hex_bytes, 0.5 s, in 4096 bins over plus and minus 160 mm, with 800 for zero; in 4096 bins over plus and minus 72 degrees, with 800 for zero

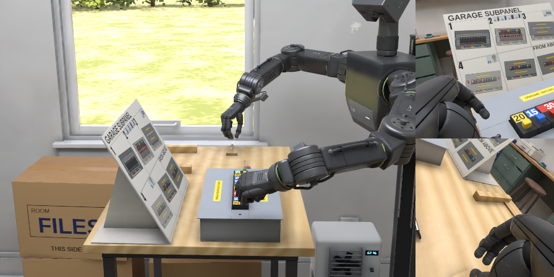R 82 547 1947, 3 99 -14, -83 -5 -56, 13, tips 13 27 103, 20 52 105, 5 52 104, -8 34 55, -18 33 49. L 89 501 1258, -10 80 59, 98 17 -6, 15, tips 12 -20 104, 13 -58 105, 5 -37 62, -8 -34 56, -18 -33 50. Base. Camera 619, 0 27 96, 100 1 0

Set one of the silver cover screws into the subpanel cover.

6B871281683878C793C6F7F376482880D85780F80085781B7F880081A8017F3826805800801800800800D16800800800800800800800800800800800800800800800800800800
